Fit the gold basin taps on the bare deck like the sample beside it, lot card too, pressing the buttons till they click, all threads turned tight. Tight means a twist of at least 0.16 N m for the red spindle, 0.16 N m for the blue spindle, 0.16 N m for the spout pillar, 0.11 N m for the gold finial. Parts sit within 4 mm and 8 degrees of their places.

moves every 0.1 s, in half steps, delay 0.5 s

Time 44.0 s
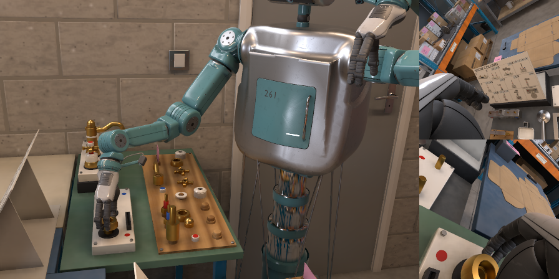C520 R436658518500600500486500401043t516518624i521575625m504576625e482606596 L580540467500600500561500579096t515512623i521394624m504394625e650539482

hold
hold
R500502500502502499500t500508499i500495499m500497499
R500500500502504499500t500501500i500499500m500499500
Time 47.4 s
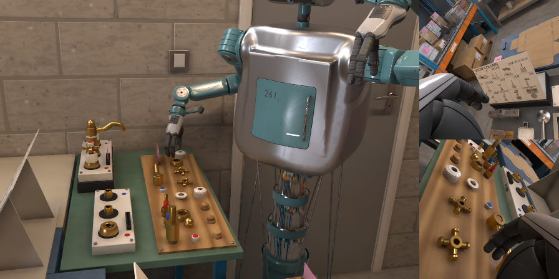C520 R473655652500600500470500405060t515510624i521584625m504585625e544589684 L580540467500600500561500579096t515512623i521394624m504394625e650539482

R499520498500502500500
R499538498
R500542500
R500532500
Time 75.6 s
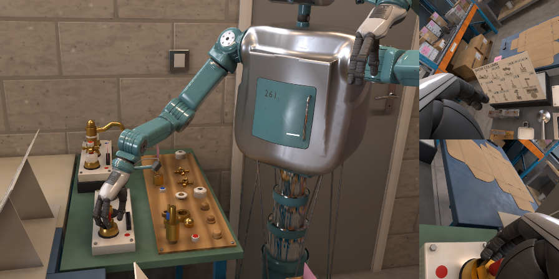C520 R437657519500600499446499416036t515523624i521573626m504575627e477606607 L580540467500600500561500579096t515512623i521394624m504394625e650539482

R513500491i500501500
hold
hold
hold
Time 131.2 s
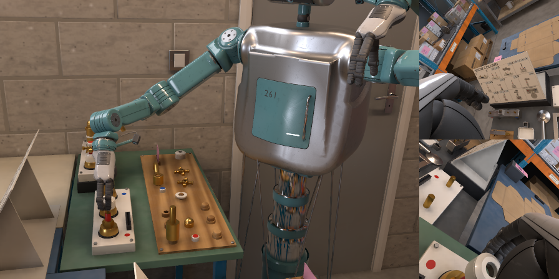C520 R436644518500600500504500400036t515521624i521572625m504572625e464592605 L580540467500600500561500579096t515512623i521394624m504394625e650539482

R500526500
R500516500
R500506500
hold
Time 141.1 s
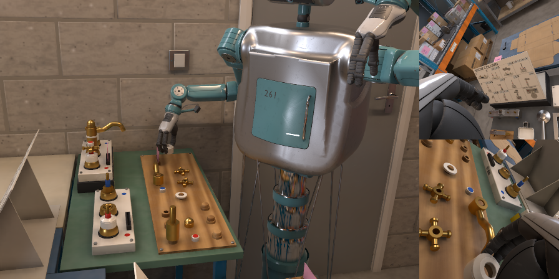C520 R464653650501600501454501411036t515520624i521571625m504571625e544597678 L580540467500600500561500579096t515512623i521394624m504394625e650539482

R442476386e408532445
R442476386
R442476386
R443476388
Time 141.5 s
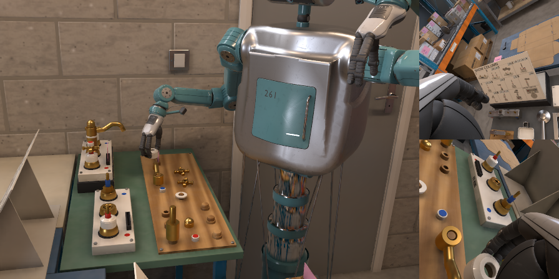C520 R451648625501600501454501411037t515520624i521571625m504571625e528605674 L580540467500600500561500579096t515512623i521394624m504394625e650539482

R443476388e414504418
R445476392e425500412
R455480410
R468484435
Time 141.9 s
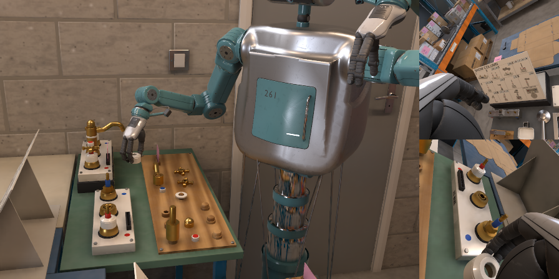C520 R439643601501600501454501411036t515520624i521571625m504571625e507611663 L580540467500600500561500579096t515512623i521394624m504394625e650539482

R484492466
hold
R500500500
hold
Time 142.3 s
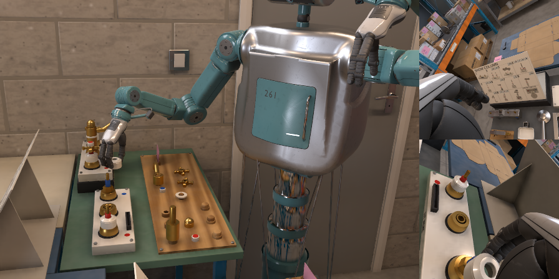C520 R427638577501600501454501411036t515520624i521571625m504571625e488612646 L580540467500600500561500579096t515512623i521394624m504394625e650539482

R500504500
R500518500
R501536502
R501548502498502501500
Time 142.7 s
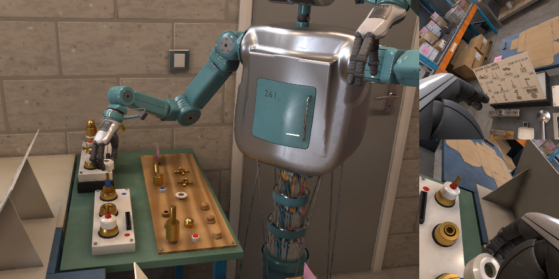C520 R424637571501600501454501411036t515520624i521571625m504571625e483610639 L580540467500600500561500579096t515512623i521394624m504394625e650539482

R500550500
R500546500
R500536500
R500528500
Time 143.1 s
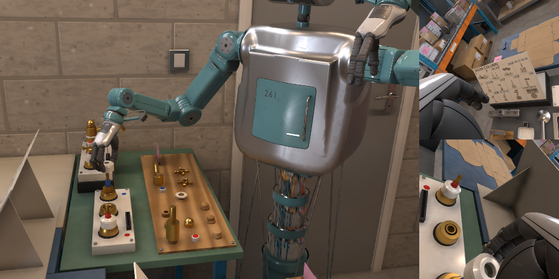C520 R424640571500600500454500411036t515520624i521571625m504571625e483611639 L580540467500600500561500579096t515512623i521394624m504394625e650539482

R500524500
R500524500
R500526500
R500518500
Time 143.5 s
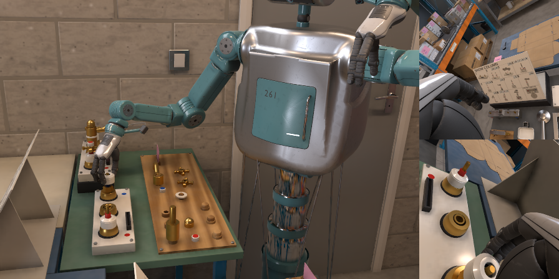C520 R424650571500600500453500412036t515520624i521571625m504571625e487613639 L580540467500600500561500579096t515512623i521394624m504394625e650539482

hold
hold
hold
hold
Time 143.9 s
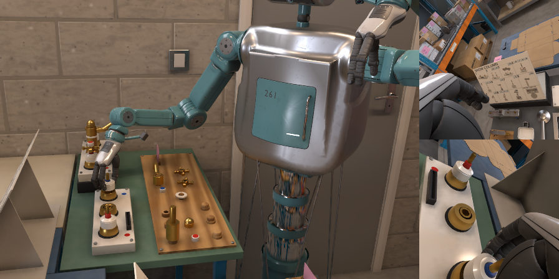C520 R424655571500600500453500412036t515520624i521571625m504571625e488614639 L580540467500600500561500579096t515512623i521394624m504394625e650539482

Rt501510498i500493498m500497499
R500500500500502500500t500501500i500499500m500499500
R500500500500504500500t500499500i500501500m500501500
R500494500t500499500i500502500m500502500
R500470500t500499500i500502500m500503500
R500440500500496500500t500498500i500503500m500503500
R500416500t500494500i500506500m500506500
R504408507t500496500e477484507
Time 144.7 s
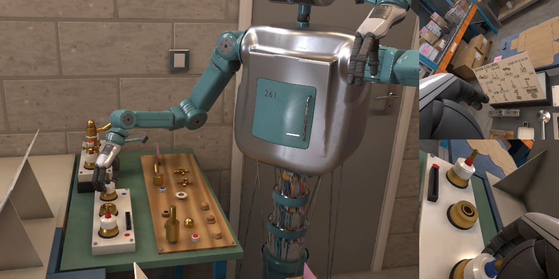C520 R424657571500600500452500412038t515519624i521572625m504572625e488614638 L580540467500600500561500579096t515512623i521394624m504394625e650539482

R523436539t500498500e505494530
R542478574e539502561
R559514597e569508581
R567532603e589506582
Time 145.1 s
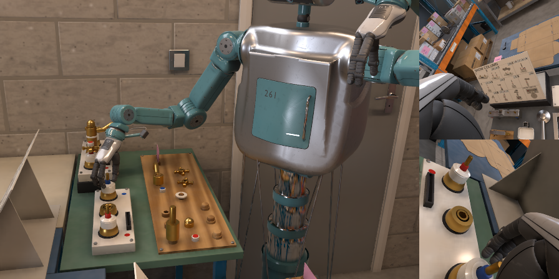C520 R424650571500600500452500412042t515517624i521574625m504575625e487613639 L580540467500600500561500579096t515512623i521394624m504394625e650539482

R573540601502500499500e602500576
R575540597e608492568
R578542594e614486560
R582542593e618478552
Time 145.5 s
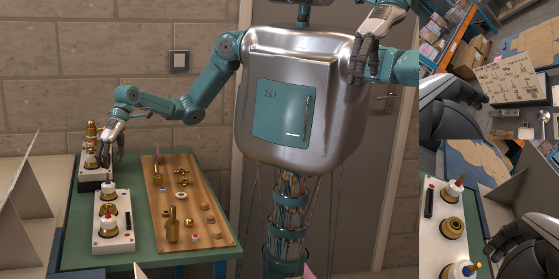C520 R428637579500600500453499412051t515513624i521580625m504579625e489612647 L579540467500600500561500579096t515512623i521394624m504394625e650539482

R585540590
R588540585e611448550
R590540581e603434549
R591538575500502500500e597434533
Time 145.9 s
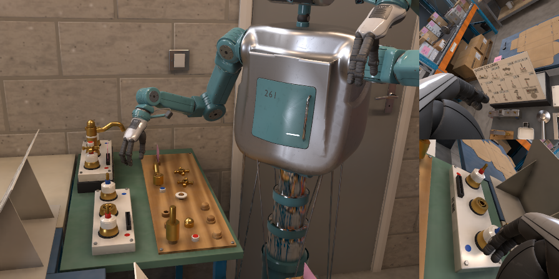C520 R444645601500600500453500412051t515514624i521580625m504580625e510612663 L580540467500600500561500579096t515512623i521394624m504394625e650539482

R576532561e580450513
R556524541
R529512522502500499500
R509504508
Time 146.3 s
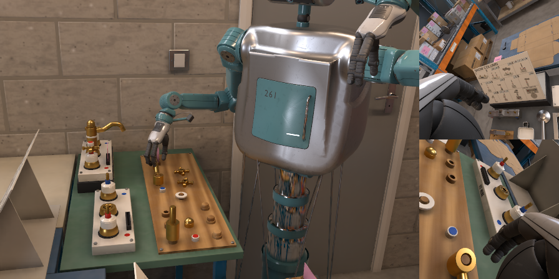C520 R462653620500600500453500412051t515514624i521580625m504580625e535604674 L580540467500600500561500579096t515512623i521394624m504394625e650539482

hold
hold
R500520497t500503500i500498500m500498500
R500540497t500506500i500497500
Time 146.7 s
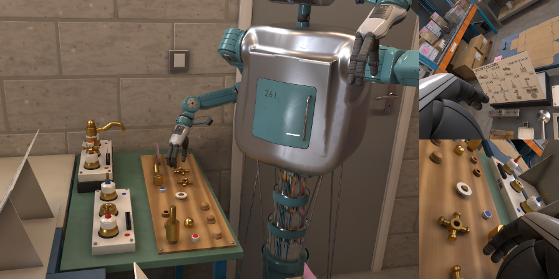C520 R478660633499600500452499412051t515514624i521580625m504580625e552593678 L580540467500600500561500579096t515512623i521394624m504394625e650539482

R500542500t500502500i500498500
R500534500t500507499i500496499m500498499
R500518500t500499500i500499500m500499500
R500506500i500501500
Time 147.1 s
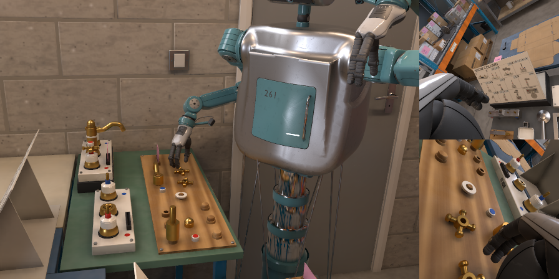C520 R479660634500600500452500412051t515514624i521580625m504580625e553592678 L580540467500600500561500579096t515512623i521394624m504394625e650539482

hold
Ri500501500
Rt500503500i500497500m500497500
Rt500505500i500495500m500495500
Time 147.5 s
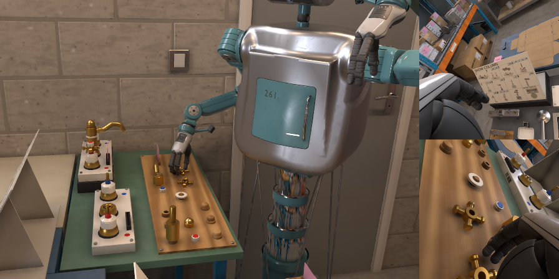C520 R479668634500600500452500412044t515518624i521577625m504577625e552595676 L580540467500600500561500579096t515512623i521394624m504394625e650539482

Rm500495500
Rt500504500i500495500m500495500
Rt500504500i500496500m500495500
Rt500504500i500496500m500495500
Rt500504500i500496500m500495500
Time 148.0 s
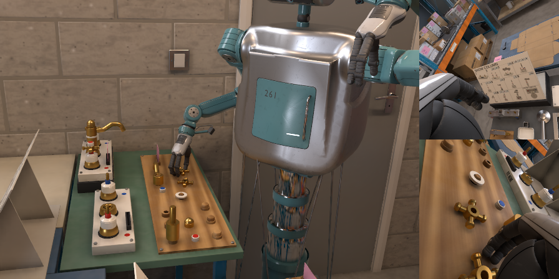C520 R479669634500600500452500412043t515518624i521576625m504575625e552596676 L580540467500600500561500579096t515512623i521394624m504394625e650539482

Rt500501500i501500500m500499500
Rt500505499i500498499m500499499
Rt501509498i500496499m500498499
Rt501511498i500494499
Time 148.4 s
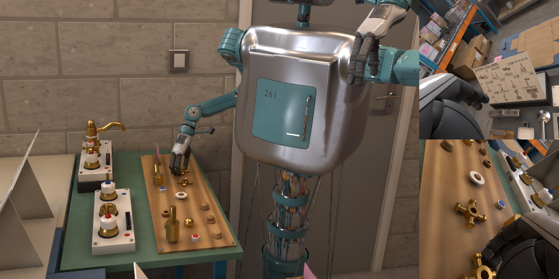C520 R479669634500600500452500412032t515522624i521570625m504569625e552596676 L580540467500600500561500579096t515512623i521394624m504394625e650539482

Ri500494499m500497499
Rt500510498i500493499m500495499
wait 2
R499472496
R494446484
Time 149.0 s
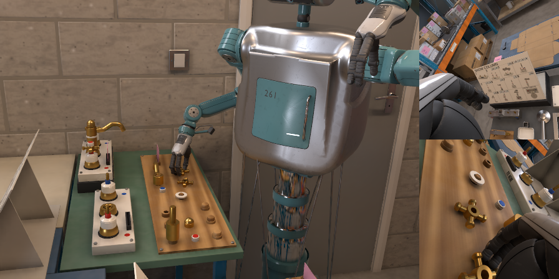C520 R479669634500600500452500412029t515525624i521569625m504568625e552596676 L580540467500600500561500579096t515512623i521394624m504394625e650539482

R481440450e486512496
R467448418e463538484
R458460396500502500500e428540493
R456472387e407540493
R455476383e408554466
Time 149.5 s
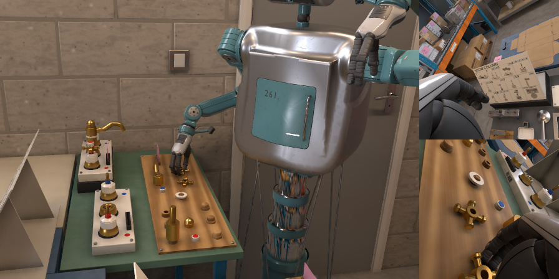C520 R479667634500600500452500412028t515525624i521568625m504568626e552595677 L579540467500600500561500579096t515512623i521394624m504394625e650539482

R457476382497502500500
R457476382497504500500
R456478385500504500500
R456476385
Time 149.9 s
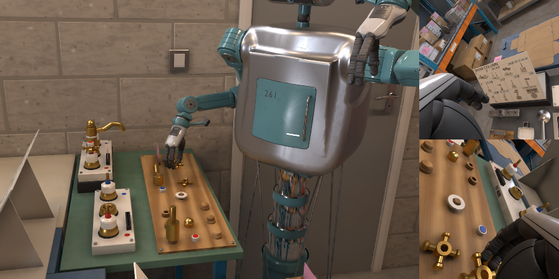C520 R473656618500600501451501413028t515525624i521567625m504568626e544600676 L580540467500600500561500579096t515512623i521394624m504394625e650539482

R455476383500502500500e424536396
R455476383e430526391
R457476382498502501500e435514390
R456474385e439502392
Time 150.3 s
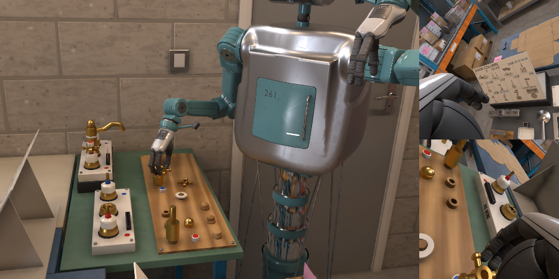C520 R464651593500600500450500413028t515525624i521567625m504568626e525613664 L580540467500600500561500579096t515512623i521394624m504394625e650539482

R456474385498502501500
R455476383
R455476383497502500500
R458476383497504500500
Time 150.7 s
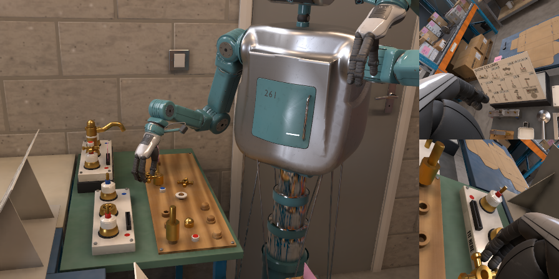C520 R454647568501600501449501414028t515525624i521567625m504568626e508620642 L580540467500600500561500579096t515512623i521394624m504394625e650539482

R460476389e449450412
R467480410e456452433
R474486436e468462454
R487494466498502501500e483480477
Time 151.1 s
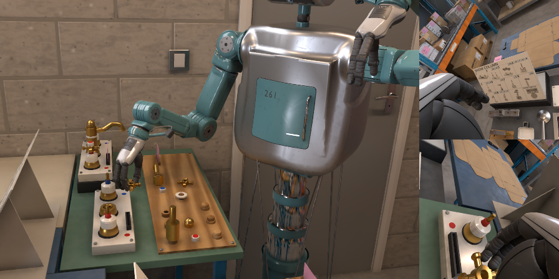C520 R445642544500600501447501415028t515525624i521567625m504568626e495619619 L580540467500600500561500579096t515512623i521394624m504394625e650539482

hold
R500500500
hold
R500502500
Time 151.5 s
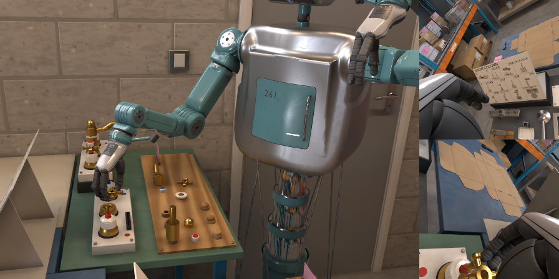C520 R436637521501600501446501416028t515525624i521567625m504568626e485609599 L580540467500600500561500579096t515512623i521394624m504394625e650539482

R500514500500494500500
R500524500500492500500
R500526500
R500522500
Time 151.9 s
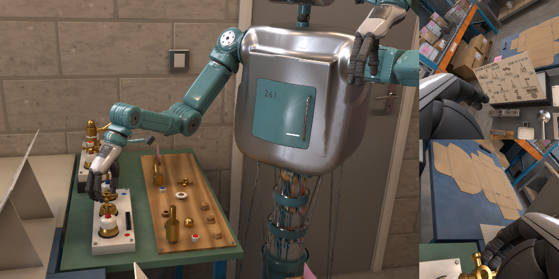C520 R435636516500600500445500416028t515525624i521567625m504568626e483606596 L580540467500600500561500579096t515512623i521394624m504394625e650539482

R500522500500498500500
R500524500
R500524500
R500524500
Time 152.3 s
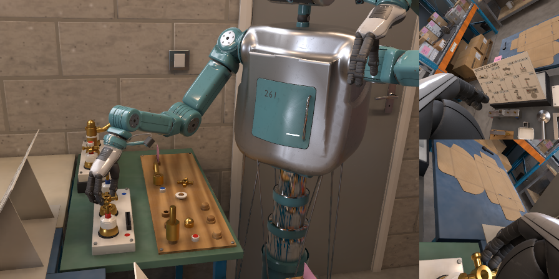C520 R435639516500600500448500415028t515525624i521567625m504568626e483607597 L580540467500600500561500579096t515512623i521394624m504394625e650539482

R500516500
hold
hold
Rt501508498i500497499m500496498
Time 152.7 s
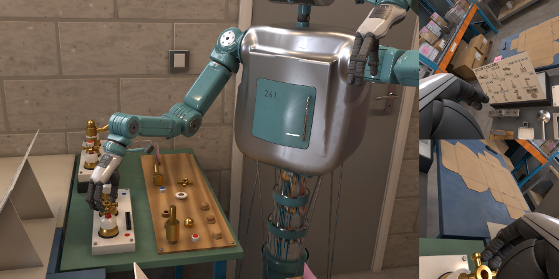C520 R434644516500600500449500414028t515525624i521567625m504568626e484607597 L580540467500600500561500579096t515512623i521394624m504394625e650539482

R500500500500498500500t500503500i500499500m500499500
Rt500499500i500501500m500501500
R500496500500502500500t500499500i500501500m500502500
R500474500t500498500i500502500m500502500
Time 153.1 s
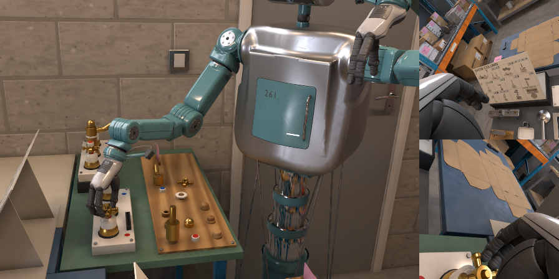C520 R434647516500600500449500414028t515524624i521567625m504567626e484608598 L580540467500600500561500579096t515512623i521394624m504394625e650539482

R505452506500498500500t500498500i500503500m500503500
R521462540500484500500t500495500i500506500m500506500
R539490577500470500500t500494500i500507500m500508500
R550512599500462500500
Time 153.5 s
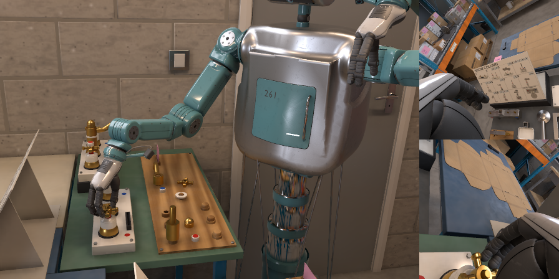C520 R434647516500600500449500414030t515523625i521568625m504568626e484608598 L580540467500600500561500579096t515512623i521394624m504394625e650539482

R557522607499460498500i500503500m500503500
R560526607500458497500
R558526605502458499500
R557526607502458499500
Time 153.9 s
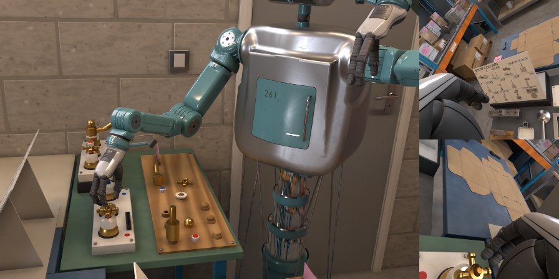C520 R438641522500600500455500411038t515520625i521573625m504573626e483609601 L580540467500600500561500579096t515512623i521394624m504394625e650539482

R558526608502458499500e523490607
R557526607502458499500e526484601
R557526607502458499500e526476599
R557526607502458499500e528468594
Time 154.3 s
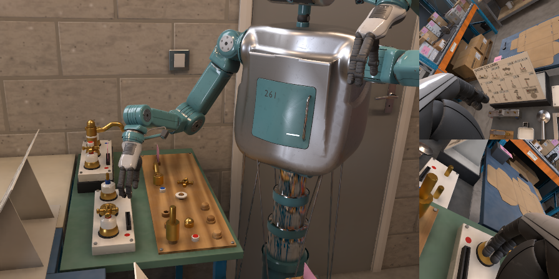C520 R449645544500600499483499401046t515516625i521577625m504578626e486614625 L580540467500600500561500579096t515512623i521394624m504394625e650539482

R557526607500458497500e530462590
R557526607500458497500e532458583
R557526607502458499500e532456575
R556526605502458499500e534456568
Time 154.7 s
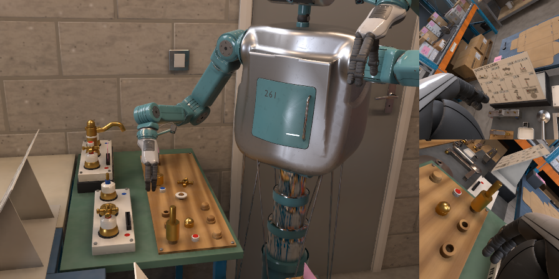C520 R462650566499600500514500401046t515516625i521577625m504578626e491613648 L580540467500600500561500579096t515512623i521394624m504394625e650539482

R553524599500460500500
R543520581500468500500
R531514558502478499500
R516508531502488499500
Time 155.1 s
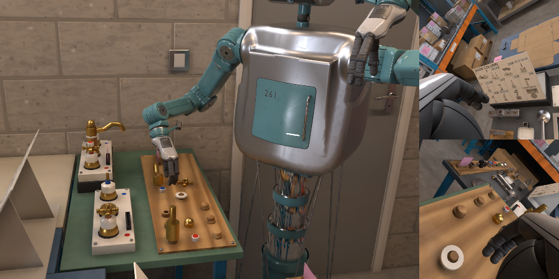C520 R474655589500600499543500410046t515516625i521577625m504578626e497605667 L580540467500600500561500579096t515512623i521394624m504394625e650539482

hold
hold
hold
R500520500501500502500
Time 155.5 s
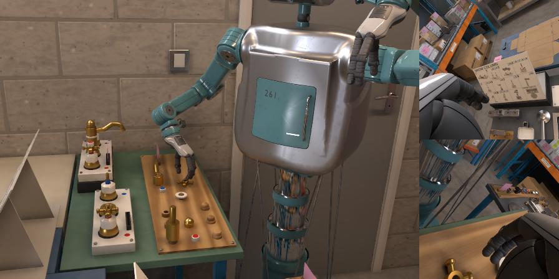C520 R484660608500600499565499424046t515516625i521577625m504578626e505596680 L580540467500600500561500579096t515512623i521394624m504394625e650539482

R500540500
R499542498
R500534500
R500520500
hold
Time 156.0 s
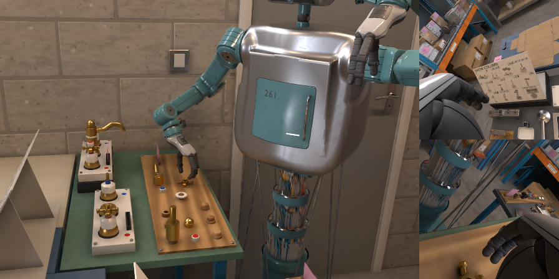C520 R485660610500600500567499426046t515516625i521577625m504578626e505594681 L580540467500600500561500579096t515512623i521394624m504394625e650539482

hold
hold
Rt500506500i500495500m500494500
hold
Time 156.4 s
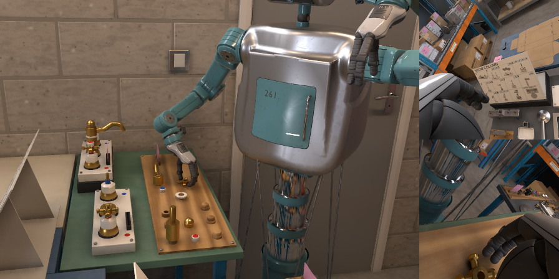C520 R485668610500600500568500426046t515516625i521577625m504578626e506597679 L580540467500600500561500579096t515512623i521394624m504394625e650539482

Rt500506500i500495500m500494500
Rt500505500i500495500m500494500
Rt500505500i500495500m500494500
Rt500505500i500495500m500494500
Rt500501500i500499500m500499500
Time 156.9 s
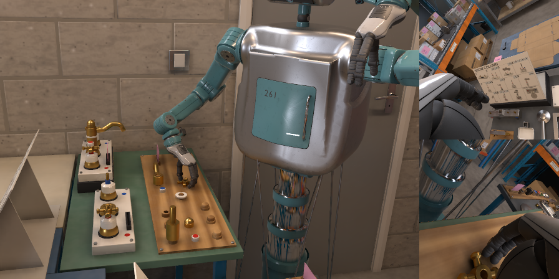C520 R485669610500600500568500426041t515519625i521575625m504575626e506597679 L580540467500600500561500579096t515512623i521394624m504394625e650539482

Rt500505499i500498499m500499499
Rt501510497i500495498m500498498
Rt501512497i500494498m500496498
hold
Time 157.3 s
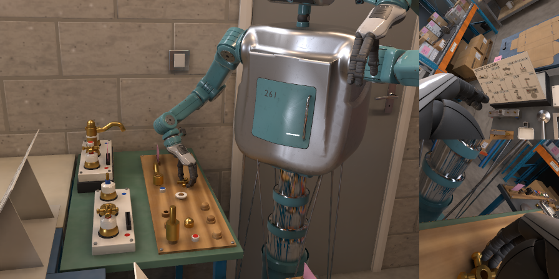C520 R485669610500600500567500426030t515523625i521569626m504569626e506597679 L580540467500600500561500579096t515512623i521394624m504394625e650539482

Ri500494499m500495499
hold
Rt500510498
hold
R495488497500504500500
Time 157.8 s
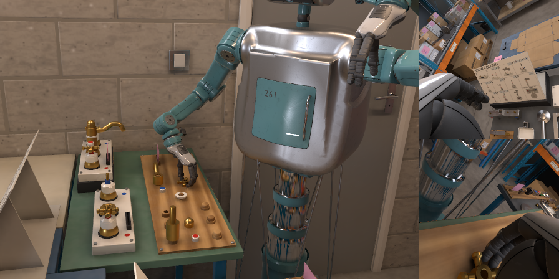C520 R485669610500600500567500426028t515525624i521568625m504569625e506597679 L580540467500600500561500579096t515512623i521394624m504394625e650539482

R484464490500510500500
R459450474500524500500
R428450453500542500500
R405452439500556500500
R397454435500562500500e469530458
